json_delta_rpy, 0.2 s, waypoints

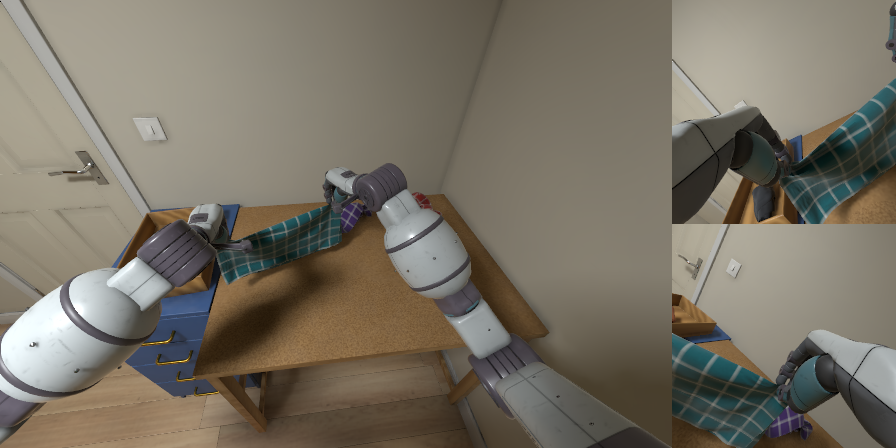R 787 -65 1049, 37 13 -92, 86 32 39, 0, tips 22 53 151, 31 71 154, 6 70 153. L 657 236 1047, 38 9 -92, -90 -20 -39, 0, tips 20 -52 152, 28 -67 155, 5 -66 154. Base. Head -6 41. Camera 166 -8 1507, 75 -8 -66, -10 -99 0

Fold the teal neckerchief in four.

{"right": {"position": {"x": -22.4, "y": -12.1, "z": 2.0}, "rotation": {"roll": 0.0, "pitch": 0.2, "yaw": 0.1}, "thumb": {"thumb_x": 2.1, "thumb_y": 17.0, "thumb_z": -7.0}, "index": {"index_x": -1.1, "index_y": -14.1, "index_z": -5.7}, "middle": {"middle_x": 0.3, "middle_y": -5.9, "middle_z": -2.8}}, "left": {"position": {"x": -22.7, "y": -12.9, "z": 2.9}, "rotation": {"roll": 0.1, "pitch": 0.5, "yaw": -0.5}, "thumb": {"thumb_x": 4.2, "thumb_y": -21.7, "thumb_z": -9.1}, "index": {"index_x": 0.4, "index_y": 18.9, "index_z": -8.0}, "middle": {"middle_x": 0.9, "middle_y": 7.0, "middle_z": -3.1}}, "base": {"forward": 0.0, "left": -0.1, "turn_left": 0.0}}
